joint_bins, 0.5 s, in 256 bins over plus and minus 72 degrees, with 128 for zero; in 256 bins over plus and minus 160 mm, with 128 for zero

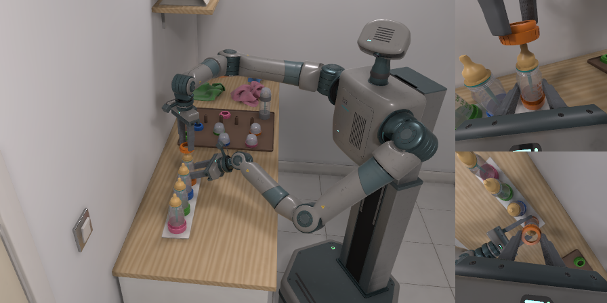R joints 93 42 -86 88 -88 96 -151, 672 -291 200, 0 0 -100, 28 -96 0, 51. L joints 40 -8 -62 83 -4 -52 38, 677 -296 58, 72 -55 -42, -61 -79 0, 57. Torso joints 740. Base. Camera 1010 1047 1111, -29 -77 -57, -94 35 1

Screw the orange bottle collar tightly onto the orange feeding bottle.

122 129 127 129 124 123 111 93 128 128 128 128 128 128 128 104 128 128 128 128
